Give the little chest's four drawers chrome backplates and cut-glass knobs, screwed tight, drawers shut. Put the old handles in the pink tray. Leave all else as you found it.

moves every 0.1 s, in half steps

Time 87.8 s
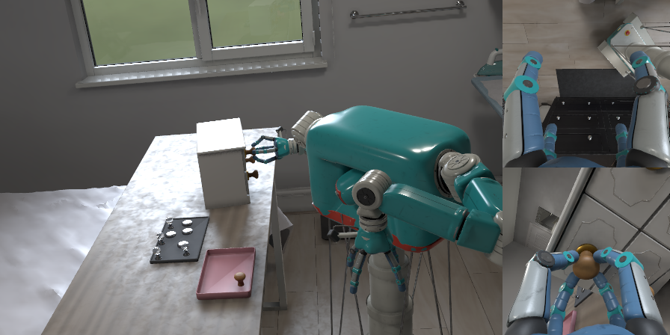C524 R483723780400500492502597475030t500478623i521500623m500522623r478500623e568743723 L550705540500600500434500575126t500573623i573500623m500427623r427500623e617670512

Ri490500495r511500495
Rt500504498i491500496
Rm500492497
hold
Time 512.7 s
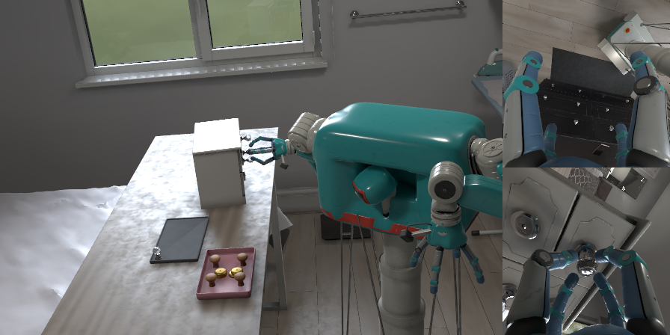C524 R481723780400500493498404528033t500477623i523500622m500523623r477500623e551736717 L587700530502600500418501557126t500573623i573500623m500427623r427500623e656668518

R501498502558500504500i497500501
Rt500503501i498500501m500498501r502500501
Rt500504500i496500500m500497500r504500500
Rt500503498i496500498m500496498r504500498
Rt500506497i491500496m500490496r509500496
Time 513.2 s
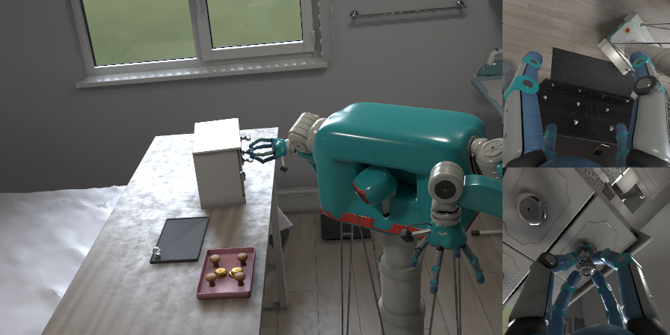C524 R481723780400500493500400503024t500482623i518500623m500518623r482500623e550737717 L587700530502600500418501557126t500573623i573500623m500427623r427500623e656668518

Rt500510495i487500493m500485492r514500493
R501500504485500499500m500486493r513500494
R501500504442500496500
R501500504401500492500i489500495
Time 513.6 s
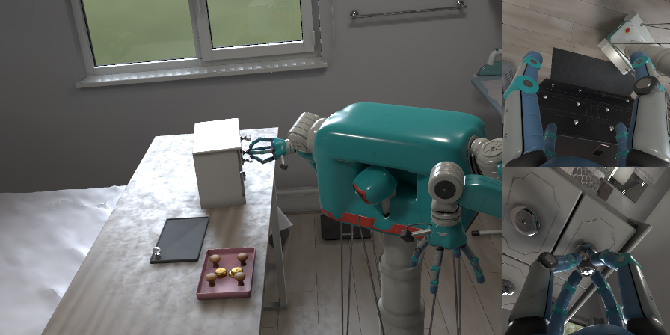C524 R480723780400500493498405532021t500483623i517500622m500517622r483500622e551736717 L587700530502600500418501557126t500573623i573500623m500427623r427500623e656668518

R501500504383500490500
R501500504381500490500e516498491
R499500504381500490500
R499500504381500490500
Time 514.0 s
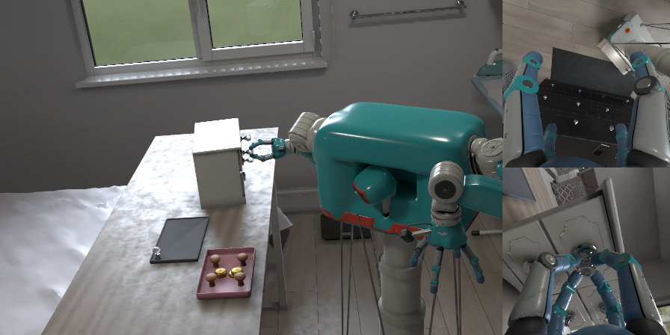C524 R480723780400500493493464593021t500482623i517500622m500517622r483500622e555734718 L587700530502600500418501557126t500573623i573500623m500427623r427500623e656668518

R501500504381500490500
R499500504381500490500
R499500503381500490500
R499500504381500490500
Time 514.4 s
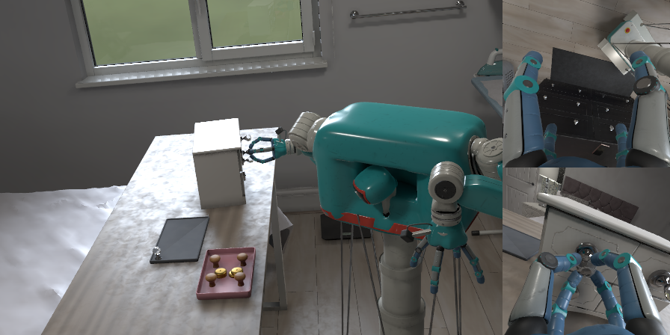C524 R480723780400500493494540591021t500483623i517500622m500517622r483500622e560732719 L587700530502600500418501557126t500573623i573500623m500427623r427500623e656668518

R499500504381500490500
R499500504381500490500
R499500504381500490500
R499502504381500490500e521488500
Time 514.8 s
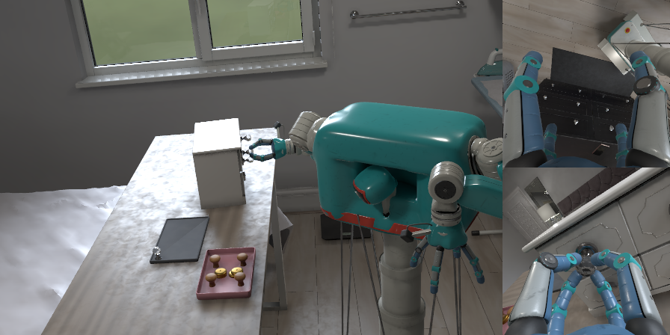C524 R480723780400500493499599516021t500483623i517500622m500517622r483500622e565728721 L587700530502600500418501557126t500573623i573500623m500427623r427500623e656668518

R499502504381500490500
R499502504396500492500t500506497i493500497m500492496r508500496
R499502504441500494500t500501499i498500499m500498499r502500499
R501502504496500499500t500499500i501500500m500501500r499500500
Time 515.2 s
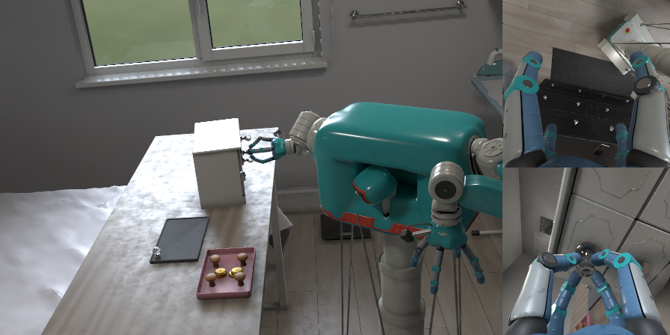C524 R480723780400500493503591459023t500482623i517500622m500518622r482500623e568724722 L587700530502600500418501557126t500573623i573500623m500427623r427500623e656668518

R503502503556500505500t500497500i503500500m500502500r498500500
R506502504599500508500t500497500i504500500m500503500r497500500
R503500503616500508500t500495500i505500500m500505500r495500500
R503498503619500510500i504500501r495500500
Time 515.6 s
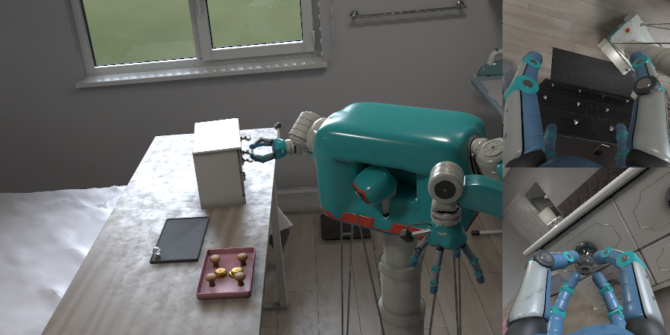C524 R481723780400500493498596529031t500477623i522500622m500521622r479500623e565728721 L587700530502600500418501557126t500573623i573500623m500427623r427500623e656668518

R501498504619500510500i504500501m500504500
R501500504619500510500t500498500m500503501r497500500
R501500504619500510500
R503500503619500510500
